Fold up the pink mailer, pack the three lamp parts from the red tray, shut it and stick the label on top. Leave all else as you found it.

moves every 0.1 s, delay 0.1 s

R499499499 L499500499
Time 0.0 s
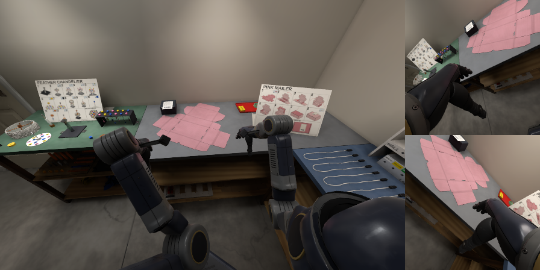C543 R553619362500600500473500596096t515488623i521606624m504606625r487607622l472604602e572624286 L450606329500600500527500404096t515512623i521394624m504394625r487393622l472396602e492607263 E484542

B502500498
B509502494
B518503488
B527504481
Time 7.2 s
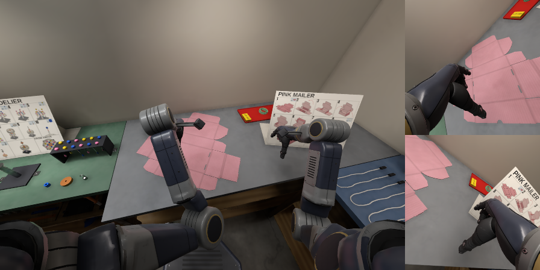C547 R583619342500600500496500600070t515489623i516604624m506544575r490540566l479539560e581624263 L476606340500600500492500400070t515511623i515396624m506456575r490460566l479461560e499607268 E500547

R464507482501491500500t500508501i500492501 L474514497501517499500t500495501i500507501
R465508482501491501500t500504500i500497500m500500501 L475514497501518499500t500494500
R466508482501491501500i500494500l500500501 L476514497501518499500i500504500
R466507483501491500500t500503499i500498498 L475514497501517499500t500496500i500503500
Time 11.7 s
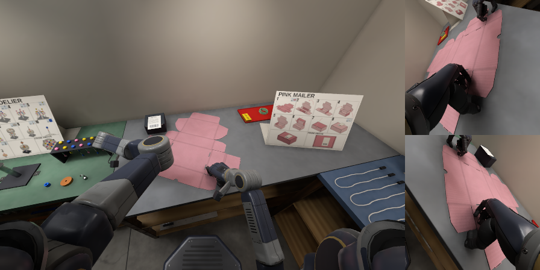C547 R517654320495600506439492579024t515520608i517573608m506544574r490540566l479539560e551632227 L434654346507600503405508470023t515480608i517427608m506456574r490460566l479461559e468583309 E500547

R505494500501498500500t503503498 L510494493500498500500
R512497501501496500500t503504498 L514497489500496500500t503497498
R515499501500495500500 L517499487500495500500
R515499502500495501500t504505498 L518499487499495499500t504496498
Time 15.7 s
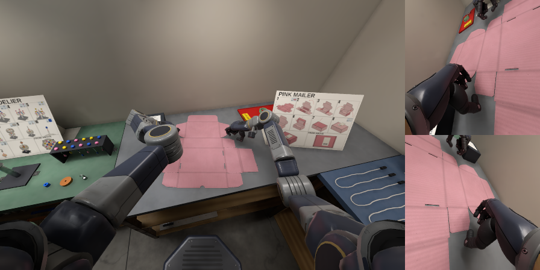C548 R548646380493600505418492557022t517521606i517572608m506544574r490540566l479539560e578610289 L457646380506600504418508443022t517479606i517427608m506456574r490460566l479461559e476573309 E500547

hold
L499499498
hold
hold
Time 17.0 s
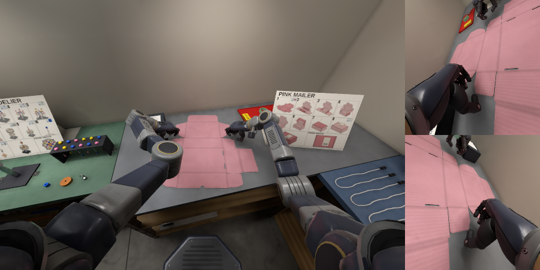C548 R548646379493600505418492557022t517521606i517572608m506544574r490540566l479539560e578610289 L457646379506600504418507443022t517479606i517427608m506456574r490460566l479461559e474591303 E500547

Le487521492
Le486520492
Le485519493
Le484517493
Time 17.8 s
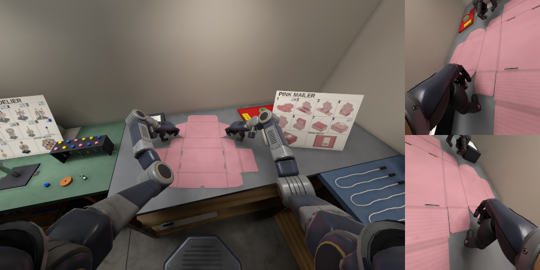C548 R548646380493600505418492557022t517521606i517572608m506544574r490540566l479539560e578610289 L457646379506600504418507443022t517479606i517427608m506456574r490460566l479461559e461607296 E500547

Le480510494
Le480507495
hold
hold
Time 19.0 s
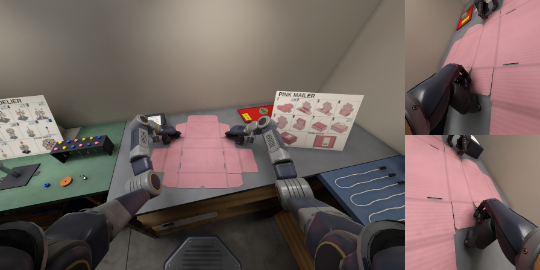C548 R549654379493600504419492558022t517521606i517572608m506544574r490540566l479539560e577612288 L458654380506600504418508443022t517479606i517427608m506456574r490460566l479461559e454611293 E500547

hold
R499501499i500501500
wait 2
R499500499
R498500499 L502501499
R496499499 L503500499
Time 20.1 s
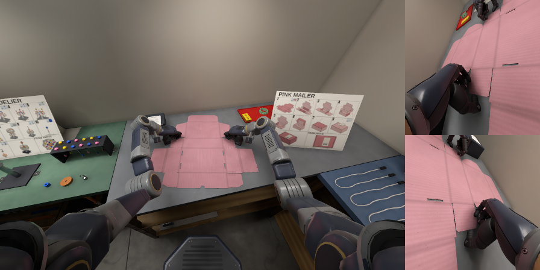C547 R547654379494600505419492558023t516521606i517573608m506544574r490540566l479539560e576612288 L459654380506600505418508443022t516479606i517428607m506456574r490460566l479461559e454611293 E500547

R497495499t502502500 L504496499
R497493500 L504494499
R496491499 L504491499t503498499
R495489498 L505489499
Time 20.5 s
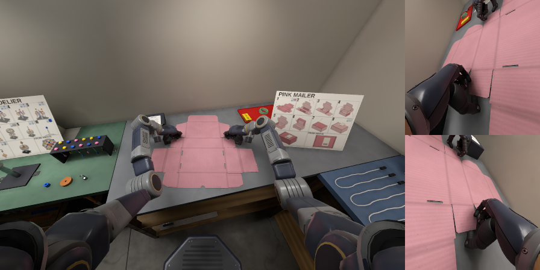C548 R547653379494600504419492558024t515519608i517573608m506544574r490540566l479539560e577612288 L460653380506600504418507443023t515480607i517427608m506456574r490460566l479461559e454611293 E500547

R494487498t504504499 L507487499
R490485499t504504498 L510484499t504496498
R487483499t505505498 L513482499
R483482499 L517482498
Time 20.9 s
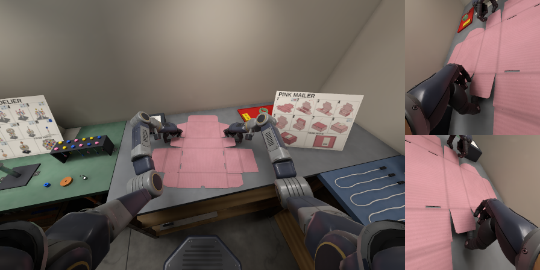C547 R546648379494600505419492558025t515518608i517573608m506544574r490540566l479539560e577611289 L461648380506600505418507443024t515481607i517427608m506456574r490460566l479461559e455611293 E500547

R479484499500500501500t505506498 L521484499500500498500t505495498
R476488499503503504500t505506499 L524487499503498495500t505495499
R475491500506506509500t505506499 L526491500506495491500
R476496503508508511500 L524496502508492489500
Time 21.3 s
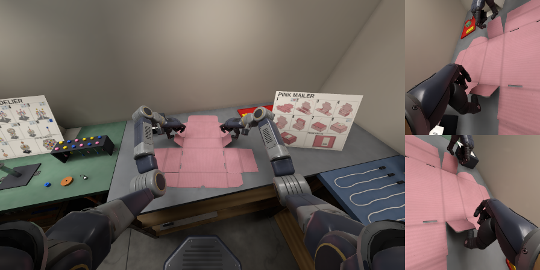C547 R537638381490599509421487560021t517522605i517573608m506544574r490540566l479539560e574612289 L470638381511599509420514442021t517478605i517427608m506456574r490460566l479461559e460612293 E500547

R478501506509509512500t502502501 L522501505509491488500t502498501
R479505505509509510500 L522506505508491490500t500500502
R479506502507509507500t498499502 L521507502507491493500t499501502
R478508499504510503500t498498501 L521507499504491496500t499501502
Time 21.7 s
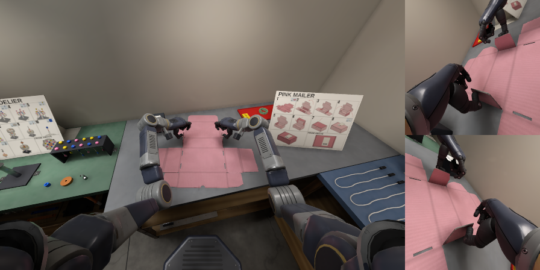C548 R527639382477595523433468566018t520525605i517573608m506544574r490540566l479539560e569619281 L480639383523595522432532435019t519476606i517427608m506456574r490460566l479461559e465618283 E500547

R477512498500509500500t497498501 L522512498500491500500t499502501
R479518499494505495500t498497501 L520519499494494506500t499502501
R483523501489502490500 L517524501489498510500t499502500
R489522502489500490500t499498500 L511522502489500510500t499502500
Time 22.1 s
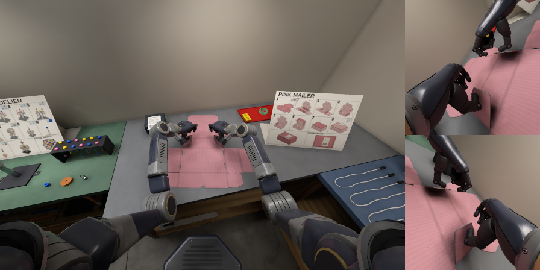C547 R518645383483596520439473574020t517523607i517573608m506544574r490540566l479539560e565619283 L489646383517596520438526426020t518477607i517427608m506456574r490460566l479461559e468618282 E500547

R494519500491500493500t499498500 L506518500491500507500t499501500
R497510499495500496500 L502509499496500504500t499501500
R500500498 L500501498t499501500
R503490498502500502500e506500499 L497491498502500498500
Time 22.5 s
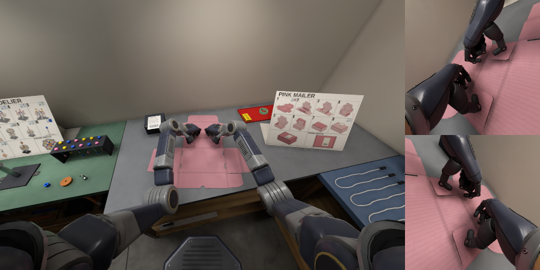C547 R516652383492599509437488577022t516521606i517573608m506544574r490540566l479539560e563616287 L491652383508599510436512424021t517478606i517427608m506456574r490460566l479461559e469616284 E500547

R508478499505500504500 L492479499504500496500
R516472499507500505500 L484472499507500494500
R523473498508500506500 L476473498508500493500t500500501
R529481498505500504500 L470481498505500496500
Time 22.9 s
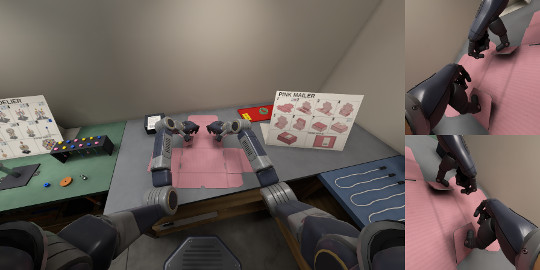C548 R521643382486598517438478575022t516521607i517573608m506544574r490540566l479539560e568618283 L486643383515597517437522426022t516479606i517427608m506456574r490460566l479461559e467618282 E500547

R532488498t501500500 L467488498t500499500
R533488496500498501500 L467488496500502500500
R532485491500496500500 L468485492500504500500
R532488482499494498500t500501500 L467488483498506502500
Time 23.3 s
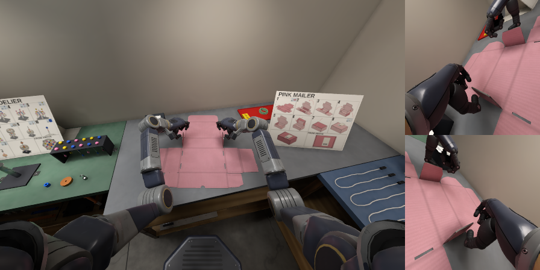C548 R535636381483597520437474573022t517521607i517573608m506544574r490540566l479539560e573618281 L472637382517597520436526428022t516479607i517427608m506456574r490460566l479461559e462617285 E500547

R533494474497493496500 L466494475497507503500
R534497470496493496500 L465498470496507504500
R534499468495492496500 L465499468495508505500e488501501
R535500467495492495500 L465499468495508505500e488500502
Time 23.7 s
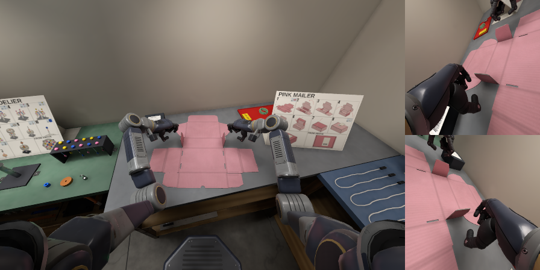C547 R548634372486598515430479568022t517521607i517573608m506544574r490540566l479539560e577619277 L458634373515598515429521433022t516479606i517427608m506456574r490460566l479461559e457618285 E500547

R535501468495492495500 L465501468496508505500e486501501
R533505469495492495500 L466505470496507505500
R529511472496493496500 L470511473496506504500
R521524480497496497500 L477524480497504502500
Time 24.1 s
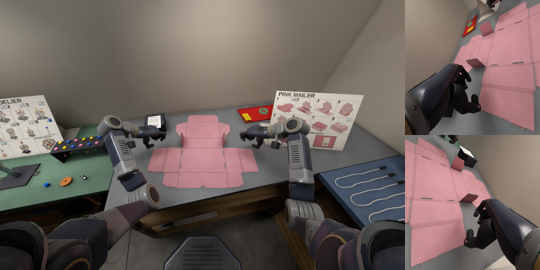C547 R566635356492599507420490559022t517521607i517573608m506544574r490540566l479539560e583621271 L441636357508599507420510441022t516479606i517427608m506456574r490460566l479461559e450620284 E500547

R513534487 L485534488
R506524494 L493524494
R502507498
hold
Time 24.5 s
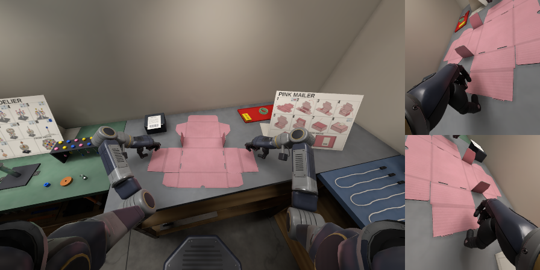C547 R571646351494600504419492558022t517521607i517573608m506544574r490540566l479539560e582623267 L435646353507600504418508443022t516479606i517427608m506456574r490460566l479461559e449622280 E500547

hold
hold
L500500499
R500504499 L501504499
R500512499 L502512499
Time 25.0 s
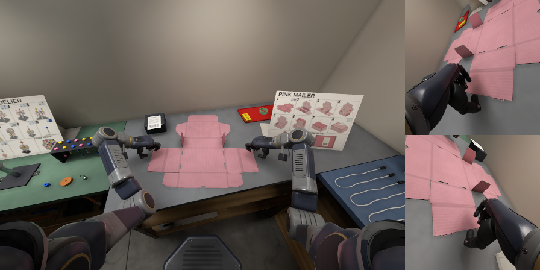C547 R571646351494600504419492558022t517521607i517573608m506544574r490540566l479539560e582623267 L436646353507600504418508443022t516479606i517427608m506456574r490460566l479461559e449622280 E500547

R500517499 L502517499500501500500
R500518499 L502519500
R498514499501501500500 L502514500
R497506499 L503506499
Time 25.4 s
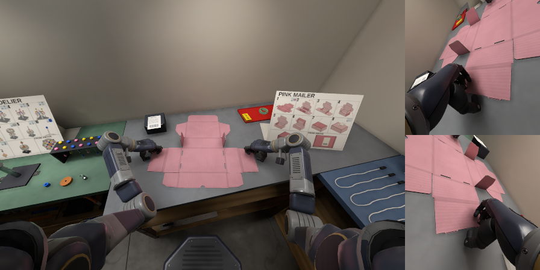C547 R571654351494600504419492558022t517521607i517573608m506544574r490540566l479539560e580624265 L437654353507600504418508444022t516479606i517427608m506456574r490460566l479461559e449623278 E500547

R496500499500500500500 L504501498
R495500499 L504500499
R496499499 L504499499
R497497499 L504497499t502499500
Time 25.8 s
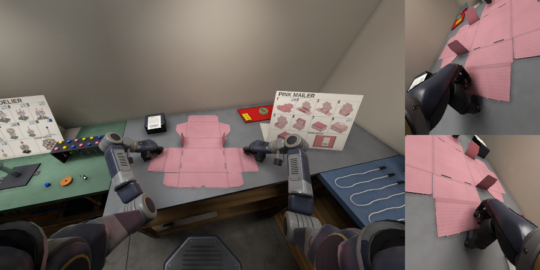C547 R570654351494600505419492558023t515520607i517573608m506544574r490540566l479539560e579625265 L438654353506600504418508444023t515480607i517427608m506456574r490460566l479461559e450624277 E500547

R497494499t502502499 L503495499
R496492499 L503493499t503498499
R495490499t503503498 L504490499
R494488499e504497502 L506488499t504497498
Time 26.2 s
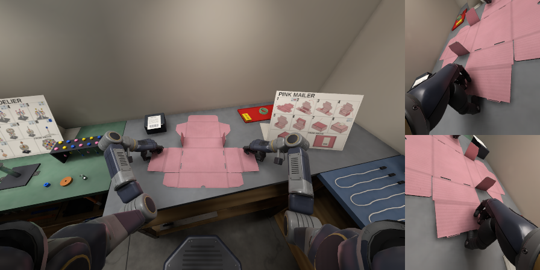C547 R569651351494600505419492558024t514519607i517573608m506544574r490540566l479539560e580625265 L438652353506600505418508444024t515481608i517427608m506456574r490460566l479461559e450624277 E500547

R492486499t504504498 L508486499
R489483499 L512483499t505496498
R484482499t505505498 L516482499t505495498
R480483499 L520483499
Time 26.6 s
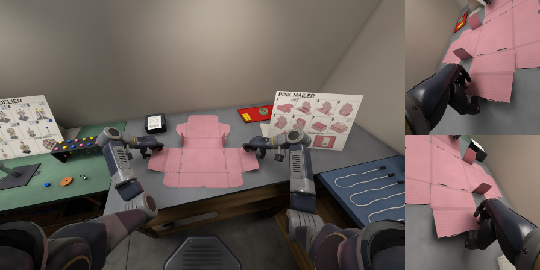C547 R567645352494600505419492558024t514519606i517573608m506544574r490540566l479539560e581624266 L440646353506600505418508444024t514481607i517427608m506456574r490460566l479461559e450623279 E500547

R476486499501500502500 L524485499501500498500t506494498
R473489499502500505500t506505499 L528489499502500495500t507494498
R471493499504500508500t506505499 L529495499504501492500t507494499
R473499500506500510500 L527500499506501490500
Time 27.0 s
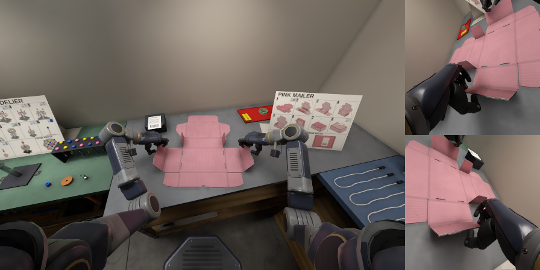C547 R558637352490599508420487558021t517522605i517573608m506544574r490540566l479539560e580624269 L449637354511599508418513444020t517477604i517427608m506456574r490460566l479461559e453623280 E500547

R475504499507500511500t504502501 L525504498507500489500
R476507499507500511500t501499502 L524508498506499489500t501502502e511509480
R477510499506500508500t499496503 L522510498505499492500t499505503
R478509499505500505500t498496503 L521509498504500495500t498504503
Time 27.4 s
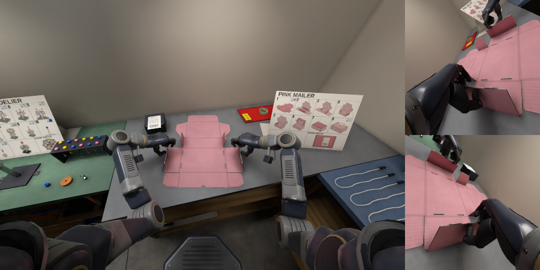C547 R546639352474595518423469555018t520525605i517573608m506544574r490540566l479539560e573628261 L462639353526595517422531446018t521475605i517427608m506456574r490460566l479461559e458627270 E500547

R483508498t498497502 L516508497t497504502
Rt498497502 L507504498501500499500t497503502
R506497499499501499500t498497501 L494497499499500501500t498503501
R520490500497501496500 L480490500497500505500t498502501
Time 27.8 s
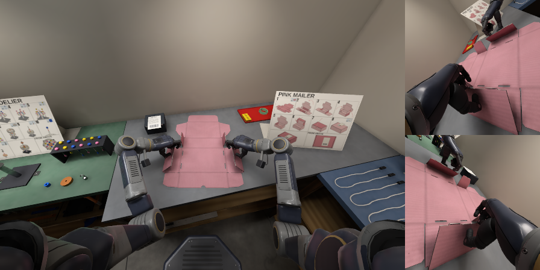C547 R542641352473594520423466555021t518522607i517573608m506544574r490540566l479539560e571629259 L466641353528594519422534447021t518478607i517427608m506456574r490460566l479461559e458628267 E500547

R530489500495500493500 L470489501496500507500
R535494499494500492500t499500500 L464494501495500507500
R535496498496500494500t499500499 L465496499496500506500
R531492496t500501499 L469492496t500499499
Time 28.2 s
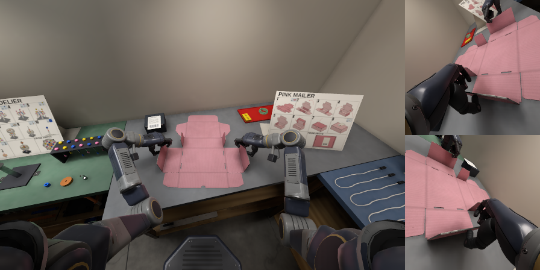C547 R558638351483598513421479557023t516520607i517573608m506544574r490540566l479539560e578626264 L450638353518598512419521445023t516480608i517427608m506456574r490460566l479461559e454624276 E500547

R520490487499500499500 L479490487499500502500
R504492473498500497500 L495493473498500503500
R492496462497500495500 L507496462497500505500
R487498455496500495500 L512498455496500505500
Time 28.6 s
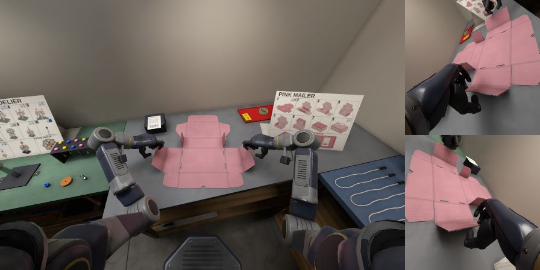C548 R562635343486598511420482558022t516521607i517573608m506544574r490540566l479539560e578626262 L445635344514599510418517445022t516479607i517427608m506456574r490460566l479461559e452624275 E500547

R484502457496500495500 L514502457496500505500
R482508464496500495500 L517508464497500504500
R479519476 L520519475498500502500
R476530488 L523530488499500501500
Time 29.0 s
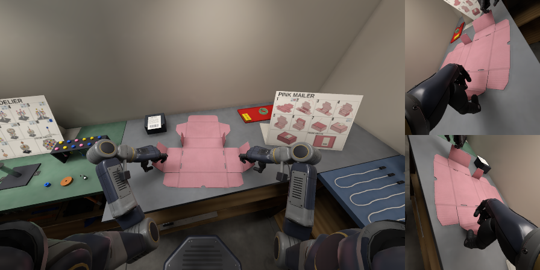C547 R554639326493600505420491559022t516521607i517573608m506544574r490540566l479539560e567632249 L453639327507600505418508444022t516479607i517427608m506456574r490460566l479461559e454632256 E500547

R480528496 L519528496
R491514499 L509514498
hold
R500499499
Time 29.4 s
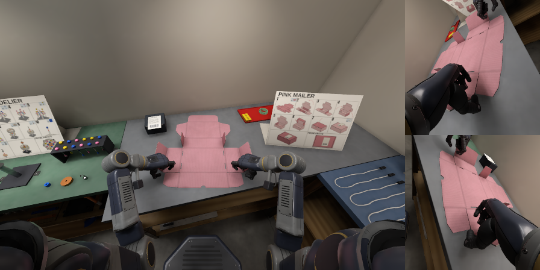C547 R549646325493600505419492559022t516521607i517573608m506544574r490540566l479539560e562633244 L458647326506600505418508444022t516479607i517427608m506456574r490460566l479461559e454633248 E500547

hold
hold
R500508500500499499500 L500508500
R500516500 L501516500
R500519500 L502519499
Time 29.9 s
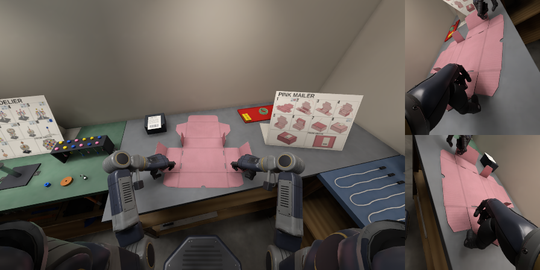C547 R548650325494600505419492558022t516521607i517573608m506544574r490540566l479539560e561633243 L458650326506600505418508444022t516479607i517427608m506456574r490460566l479461559e454633247 E500547

R500517500 L502517499
R499510500500500500500 L503510499500500500500
R497502499 L504502499
R496500500 L504500499t501499500
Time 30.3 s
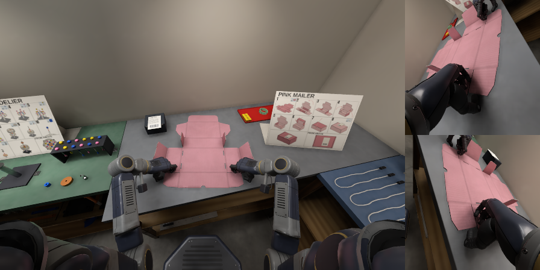C547 R548655325494600505419492558022t516521606i517573608m506544574r490540566l479539560e559633242 L460655326506600505418508444022t516479606i517428607m506456574r490460566l479461559e453633244 E500547

R496499500 L504500500
R497498499t500501500 L503498500
R497496499 L503496499
R497493499t502502499 L503494499
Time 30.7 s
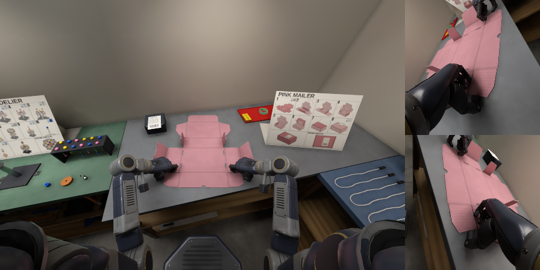C547 R547654325494600505419493558023t515520607i517573608m506544574r490540566l479539560e559633241 L460654326506600504418507444023t515480607i517427608m506456574r490460566l479461559e453633244 E500547

R496491499t502503499 L503491499t502498499
R495490499t503503499 L504489499
R494488499t503504498 L506488499t503497499
R491485499 L509485499
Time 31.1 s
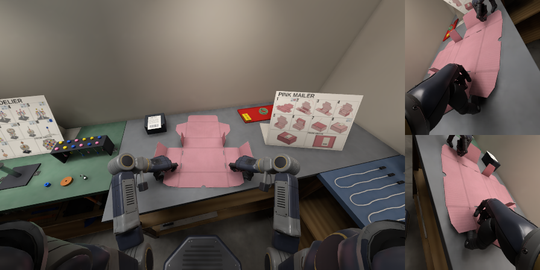C547 R547650325494600505419493558024t515519607i517573608m506544574r490540566l479539560e561633243 L461650326506600505418508444023t515481607i517427608m506456574r490460566l479461559e454633246 E500547

R487483498t504505498 L512482499t504496498
R483482498 L517482499t505495498
R479484499500500502500 L520483500500499499500
R476487500503502505500t506505499 L524486500503497495500t506495499
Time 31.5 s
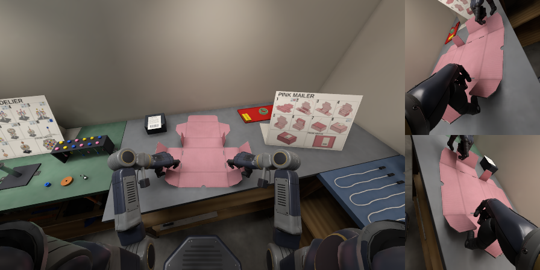C547 R542642326494600505419492558023t515520606i517573608m506544574r490540566l479539560e563633247 L466642326506600505418508443023t515480606i517427608m506456574r490460566l479461559e454633250 E500547

R474490500506505509500 L526490501506495491500t506495499
R475496503508508511500t505505500 L525496503508493488500
R478500506509509512500t503502501 L522501505509491488500
R479505505508509510500 L520506505508490490500t500500502
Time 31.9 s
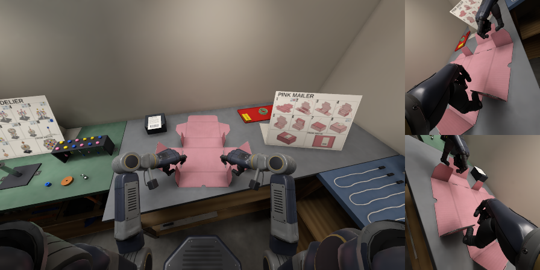C547 R531637328481597517428474564018t521525605i517573608m506544574r490540566l479539560e557633239 L476638328520597517427526437018t521475604i517427608m506456574r490460566l479461559e452633240 E500547

R478506502507510508500t499498502 L521506503507490492500t499501502
R478509500504510504500t498498502 L522508499504491496500t498502502
R478513499500509499500t498498501 L523513498500492500500t498502501
R480519500494505494500t498498501 L521519500495495506500t498502501
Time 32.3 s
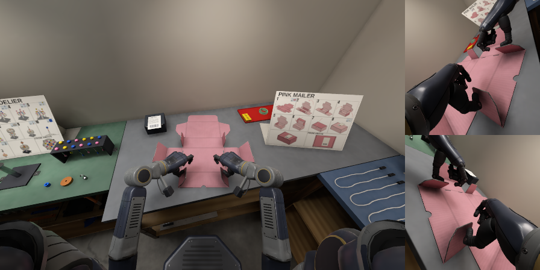C547 R521642329478594525439467572020t518524607i517573608m506544574r490540566l479539560e550632228 L486642329523594525438533429020t518477606i517427608m506456574r490460566l479461559e447632230 E500547

R483524501489501491500t498498500 L517523501490498510500t498502500
R489523501489500491500t498498500 L512522501489499509500
R495518500492500492500 L506518500491500507500
R498509499495500495500t499498500 L502510499495500505500t499501500
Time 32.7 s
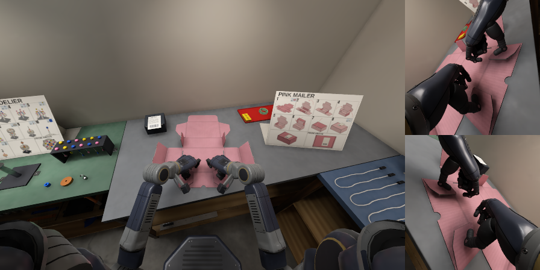C547 R517652328491599511437486576021t516522606i517573608m506544574r490540566l479539560e556633235 L491652328510599510436514425021t517478606i517427608m506456574r490460566l479461559e449633236 E500547

R499500499499500499500 L500501498499500502500
R503490499502500502500 L496490499502500498500t500501501
R508478499505500504500t501499501 L491478499505500496500
R516473498507500506500 L484473499507500494500t500501501
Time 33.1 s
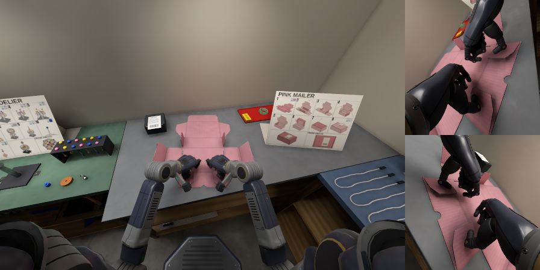C547 R518647328490599513437484576023t516520606i517573608m506544574r490540566l479539560e556633235 L490647328511599512436516425022t516479606i517427608m506456574r490460566l479461559e449633236 E500547

R523474498508500507500 L477475498508500493500
R529481499505500504500 L471481499505500496500t501500500
R532488498t500501500 L468487500
R530489497500498500500 L470488498500502500500
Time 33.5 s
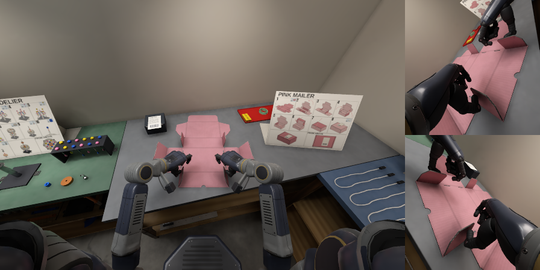C547 R530639328484597520438474574023t516520607i517573608m506544574r490540566l479539560e553633234 L478639329517597520437526426022t517479607i517427608m506456574r490460566l479461559e450633235 E500547

R525486496500497500500 L475486496500504500500
R517482497498494499500 L483483496499506501500
R510479498497490497500e529500530 L490480498497509503500
R504478500496488496500 L497478501496512504500e516497547
